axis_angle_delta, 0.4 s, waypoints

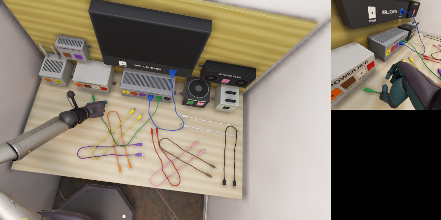R 670 21 67, 47 23 -85, 36 -93 -5, 8, tips 17 31 107, 18 63 108, 7 44 74, -10 40 66, -21 39 60. Base. Camera 310 -265 1158, 33 -6 -94, 12 -99 11

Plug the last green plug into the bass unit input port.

position: 4.6 4.0 -7.1; rotation: -0.32 -0.45 0.83 6.7; gripper: 0.6; thumb: 0.0 0.0 0.0; index: 0.0 0.0 0.0; middle: 0.0 0.0 0.0; ring: 0.0 0.0 0.0; little: 0.0 0.0 0.0
base: 0.0 0.0 0.0
